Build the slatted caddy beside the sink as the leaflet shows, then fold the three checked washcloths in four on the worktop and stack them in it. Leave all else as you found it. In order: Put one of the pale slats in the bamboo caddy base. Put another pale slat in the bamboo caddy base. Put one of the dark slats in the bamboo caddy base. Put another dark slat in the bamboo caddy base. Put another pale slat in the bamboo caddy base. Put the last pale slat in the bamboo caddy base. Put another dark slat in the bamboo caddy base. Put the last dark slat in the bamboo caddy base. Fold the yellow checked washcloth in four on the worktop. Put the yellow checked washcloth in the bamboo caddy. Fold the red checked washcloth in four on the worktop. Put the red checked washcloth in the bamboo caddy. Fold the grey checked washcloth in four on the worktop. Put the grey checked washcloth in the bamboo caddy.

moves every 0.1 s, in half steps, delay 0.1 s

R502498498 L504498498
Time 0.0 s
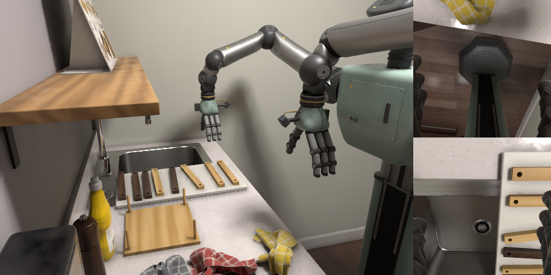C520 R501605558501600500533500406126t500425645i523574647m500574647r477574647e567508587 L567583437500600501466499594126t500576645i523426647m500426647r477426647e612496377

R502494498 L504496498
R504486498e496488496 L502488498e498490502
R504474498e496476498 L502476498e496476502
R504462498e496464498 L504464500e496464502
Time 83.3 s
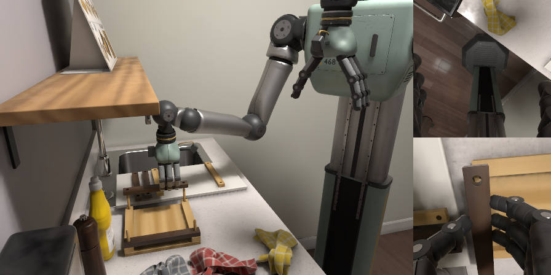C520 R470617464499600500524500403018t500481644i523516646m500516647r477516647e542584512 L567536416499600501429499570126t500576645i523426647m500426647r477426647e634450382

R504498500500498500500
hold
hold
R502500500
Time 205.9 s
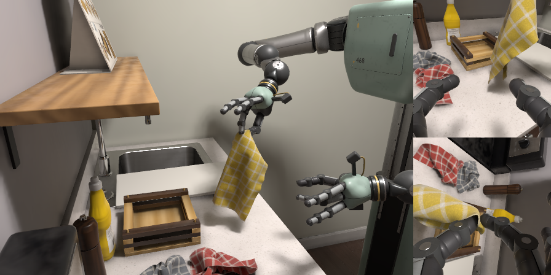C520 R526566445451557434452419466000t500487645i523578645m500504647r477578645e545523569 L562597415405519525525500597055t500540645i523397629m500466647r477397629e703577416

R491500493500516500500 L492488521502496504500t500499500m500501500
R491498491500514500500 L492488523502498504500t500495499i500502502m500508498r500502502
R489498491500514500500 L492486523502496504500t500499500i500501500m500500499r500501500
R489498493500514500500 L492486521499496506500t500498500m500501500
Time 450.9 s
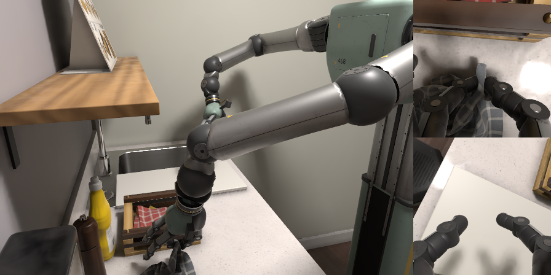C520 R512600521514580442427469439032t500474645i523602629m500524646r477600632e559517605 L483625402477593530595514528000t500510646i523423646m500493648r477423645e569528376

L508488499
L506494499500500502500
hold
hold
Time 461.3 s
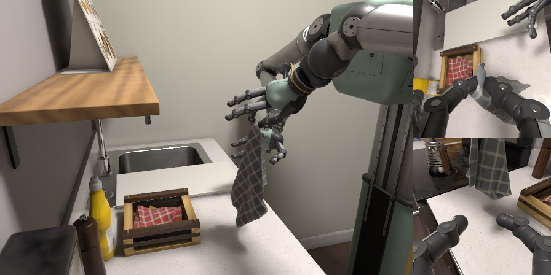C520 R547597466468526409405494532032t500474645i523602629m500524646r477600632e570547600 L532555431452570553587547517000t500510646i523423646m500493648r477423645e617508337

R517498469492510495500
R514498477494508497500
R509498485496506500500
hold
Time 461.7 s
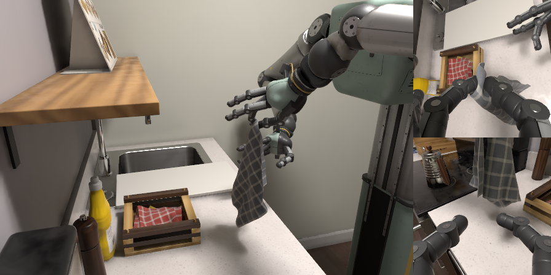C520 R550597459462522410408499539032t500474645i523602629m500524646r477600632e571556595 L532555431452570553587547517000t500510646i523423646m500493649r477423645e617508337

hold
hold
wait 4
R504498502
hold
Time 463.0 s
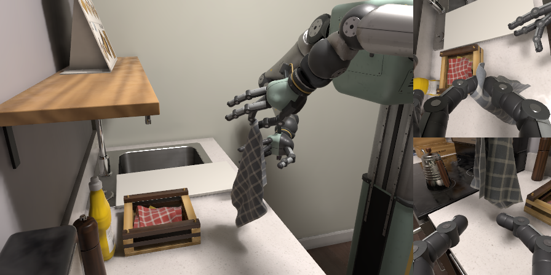C520 R550597458462521410408500539032t500474645i523602629m500524646r477600632e572557594 L532555431452570553587547517000t500510646i523423646m500493648r477423645e617508337

R489502511500492500500 L502498500500510500500
R487504513500488500500e479470510 L502498500500512500500
R485506515500484500500 L500498500500514500500
R480506518500482500500 L500500500500518500500
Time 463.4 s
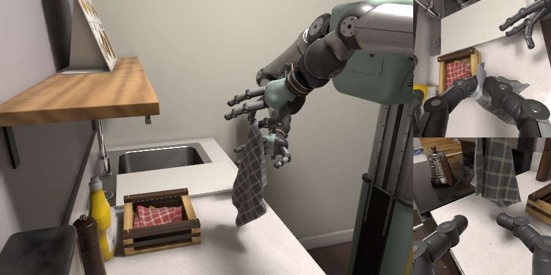C520 R548598460468521407405499532032t500474645i523602629m500524646r477600632e569553596 L532555431456570557588547510000t500510646i523423646m500493648r477423645e617508337

R478506520500482500500 L502500500500520500500
R478506520500482500500 L502498500500520500500
R476506522500480500500 L500498500500520500500
R476506520500480502500 L502498500500520500500
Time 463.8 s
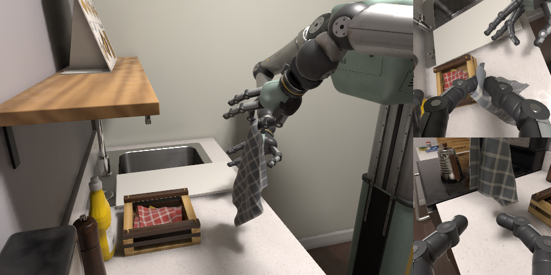C520 R543600464481521404402500519032t500474645i523602629m500524646r477600632e566546598 L532555431465570563588547497000t500510646i523423646m500493648r477423645e616509338

R476506516502480502500 L502498500500520500500
R479506514502482500500 L500498500500520500500
R477506512500480500500 L500498500500520500500
R475506508500480500500 L502498500500520500500
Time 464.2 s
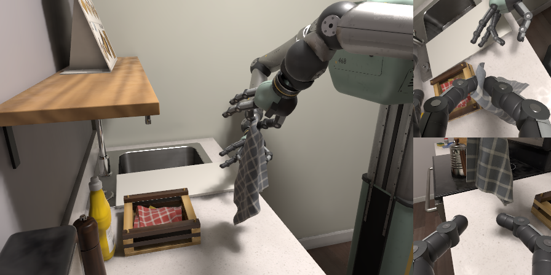C520 R538601468495521402400499505032t500474645i523602629m500524646r477600632e563542599 L532555431475570567587547484000t500510646i523423646m500493648r477423645e612508339

R475504506500480500500 L502498500500520500500
R476504504500482500500 L500498500500520500500
R476504502500482500500 L500498500500520500500
R474504502500480500500 L502498500500520500500e473488510
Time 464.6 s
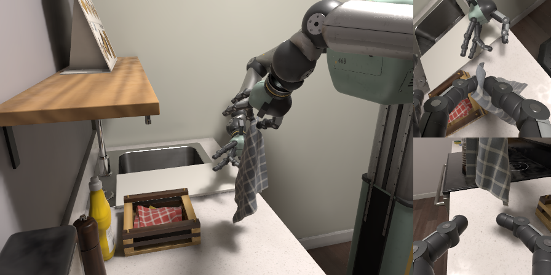C520 R532602469509521403400500491032t500474645i523602629m500524646r477600632e558541595 L532555431486570570583547471000t500510646i523423646m500493648r477423645e608508340

R474506500502480500500 L502498500500520500500
R476506500502482500500 L500498500500520500500
R478504500500482502500 L500498500500520500500
R480504502500482502500 L500498500498518500500
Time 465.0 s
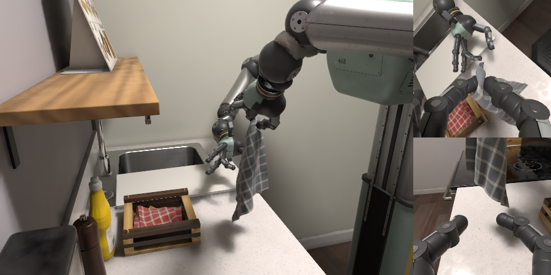C520 R526604469523521405403500477032t500474645i523602629m500524646r477600632e552541590 L532555431497569572578547458000t500510646i523423646m500493648r477423645e603506342

R480504500500484500500 L502498500500516500500
R484502501500486500500 L504498500500514500500
R488502501502490500500 L502498500500510500500
R492500499502494500500 L502498500500508500500
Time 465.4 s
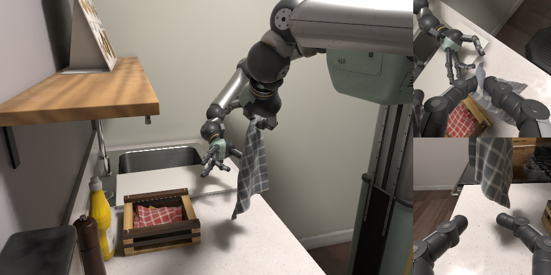C520 R522605469533521408406499466032t500474645i523602629m500524646r477600632e546540583 L532555431505570572573547450000t500510646i523423646m500493648r477423645e598504345

R496500500500496500500 L504498500500506500500
hold
hold
hold
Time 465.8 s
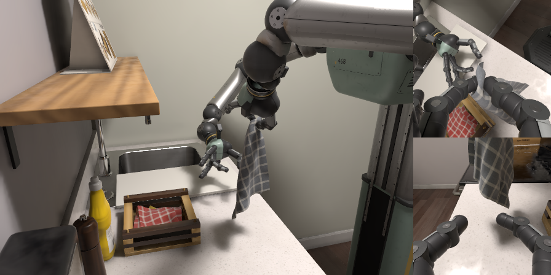C520 R521605469536521409407500464032t500474645i523602629m500524646r477600632e544540581 L532555431507569572571547447000t500510646i523423646m500493648r477423645e596503346

R502498500
L502500500498502502500
L502500500498504502500
L502498500496506502500
L502496500496510504500
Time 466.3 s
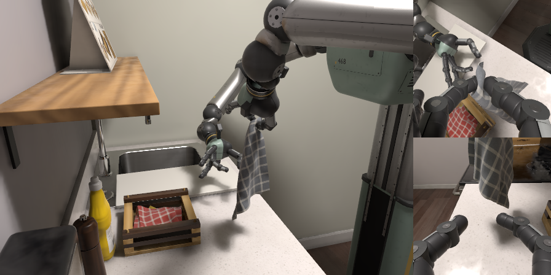C520 R521605469536521409407500464032t500474645i523602629m500524646r477600632e544540581 L532555430509571570569546445000t500510646i523423646m500493648r477423645e595502347

L502496500493516505500
L504498500489520507500
L502498500487524507500e466460525
L502498500487526507500e465450531
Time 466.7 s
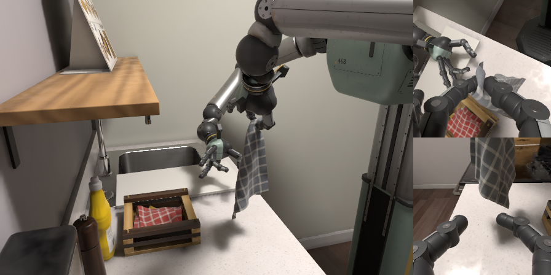C520 R521605469536521409407500464032t500474645i523602629m500524646r477600632e544540581 L532555430514575565560546434000t500510646i523423646m500493648r477423645e591499349

L502498500487528509500e467448533
L504498500485528509500e469442537
L502496498485528509500e473440538
L502496498485528509500e474442542
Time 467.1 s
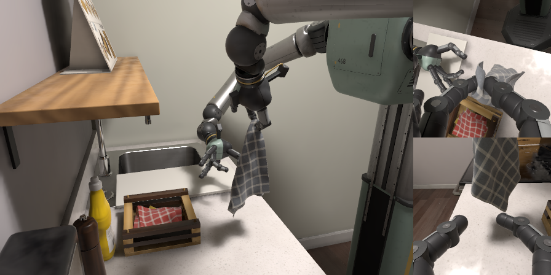C520 R521605469536521409407500464032t500474645i523602629m500524646r477600632e544540581 L532555430522583552540541418000t500510646i523423646m500493648r477423645e584485357

L504498498485528509500
L504498498487528509500e476458542
L502498500487528509500
L502498500487528511500e482454545
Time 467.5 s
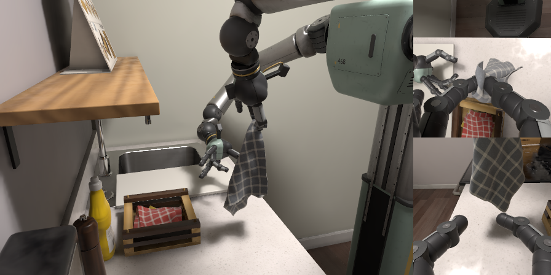C520 R521605469536521409407500464032t500474645i523602629m500524646r477600632e544540581 L532555430526588539521535409000t500510646i523423646m500493648r477423645e581477363

L504498498487528511500
L506498499489530511500e491464533
L506500499493528511500
L506498499495528512500
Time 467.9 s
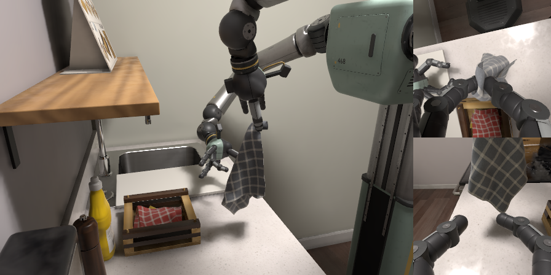C520 R521605470536521409407500464032t500474645i523602629m500524646r477600632e544540581 L532555429525594525495527404000t500510646i523423646m500493648r477423645e578468372

L506498497497530514500
L506498497499530514500
L506500497501528514500
L506500499501528514500
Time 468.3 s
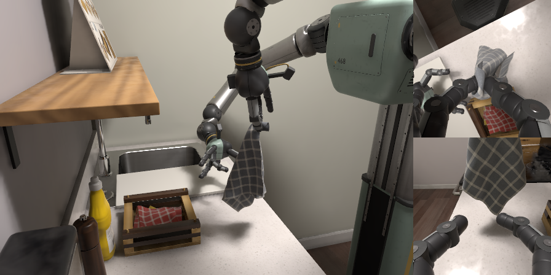C520 R521605469536521409407500464032t500474645i523602629m500524646r477600632e544540581 L533555429521596519474524406000t500510646i523423646m500493648r477423645e579465373

L506498499501530514500
L506498497501530514500
L506500497501528514500
L506500499501528514500
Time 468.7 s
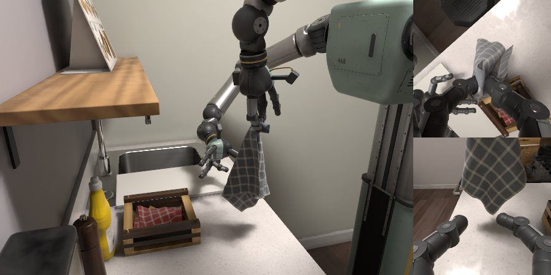C520 R521605469536521409407500464032t500474645i523602629m500524646r477600632e544540581 L533556428513598515449520416000t500510646i523423646m500493648r477423645e582463371

L506498499501530514500
L506498497501530514500
L508498497501530514500
L506500497501530516500
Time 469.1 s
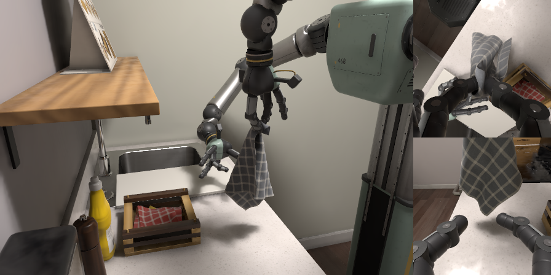C520 R521605469536521409407500464032t500474645i523602629m500524646r477600632e544540581 L534556428507599514433515428000t500510646i523423646m500493648r477423645e584462370

L506500497501528514500
L506498499501524512500
L506498499501522510500
L504500498501518508500
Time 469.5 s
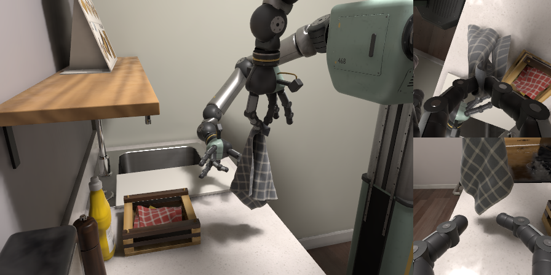C520 R521605469536521409407500464032t500474645i523602629m500524646r477600632e544540581 L534556428499599513417507444000t500510646i523423646m500493648r477423645e587461367

L504500498499512506500
L504498498499508506500
L504498498500506504500
hold
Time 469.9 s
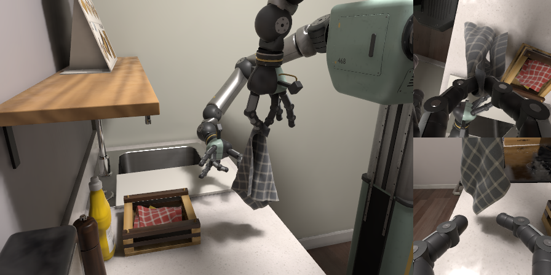C520 R521605469536521409407500464032t500474645i523602629m500524646r477600632e544540581 L534556427496599513413503450000t500510646i523423646m500493648r477423645e588461366

hold
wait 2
L502496500500498498500
R502498500498498500500 L504494500500496498500
R502496498 L504492500500492496500
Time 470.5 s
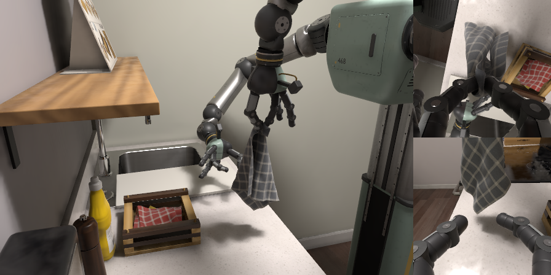C520 R521605470536520409407500463032t500474645i523602629m500524646r477600632e544540580 L535555428497599513414504450000t500510646i523423646m500493648r477423645e588460366

R502496496496500500500 L504490500501488494500
R500496496494500497500 L504488502501484492500
R500496498492500497500 L506484503501480490500
R498492496492500497500 L504482502501478488500
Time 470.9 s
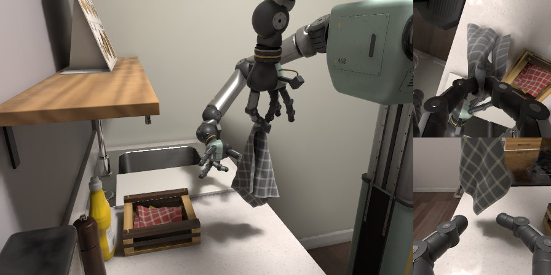C520 R520605469536516408407500463032t500474645i523602629m500524646r477600632e544542579 L535553428501599514421510440000t500510646i523423646m500493648r477423645e588460367

R500492496492500497500 L504480502501476488500
R500494496492500497500 L506480503499476486500e493492513
R500496496490500497500 L506480503499474486500e493492515
R500494496490500497500 L506480503501474486500e493496511
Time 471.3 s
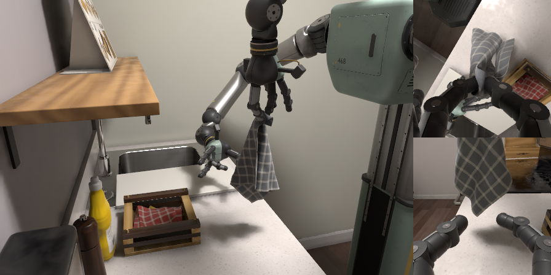C520 R520603468537511408407500463032t500474645i523602629m500524646r477600632e544543578 L536549428508599515432516428000t500510646i523423646m500493648r477423645e587459369

R500494496490500497500 L506480503501476486500
R501494494492500495500 L506480503501476488500
R501494494492500495500 L506482503501474488500
R501492494490502497500 L506480503501474486500
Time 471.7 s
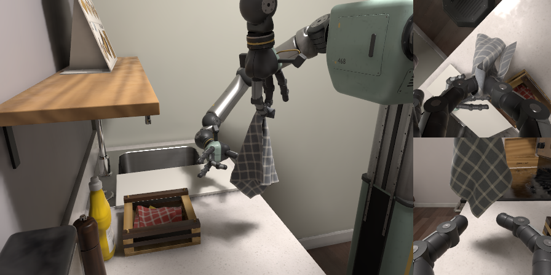C520 R519602467537503407407500463032t500474645i523602629m500524646r477600632e545546577 L536545429514597518449523417000t500510646i523423646m500493648r477423645e586458371

R503492492490500497500 L506480503501474486500
R503492492492500497500 L506480503501474486500
R503492492492500497500 L506480503499476486500e497490512
R505494490490500497500 L506480503499476486500e503482514
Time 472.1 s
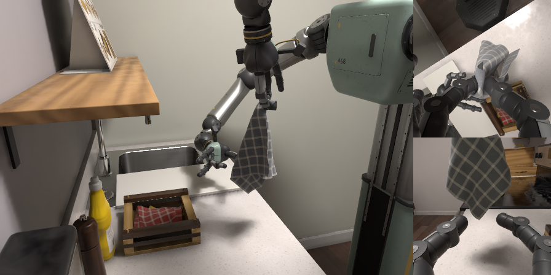C520 R519601466537496407407500463032t500474645i523602629m500524646r477600632e546549575 L537541430521595522469528409000t500510646i523423646m500493648r477423645e585459371

R505492490490500497500 L506480503501474488500e501490508
R505492490490500495500 L506480503503474488500
R505492490490500495500 L506480501505476488500
R505492488492500497500 L508480501505476488500
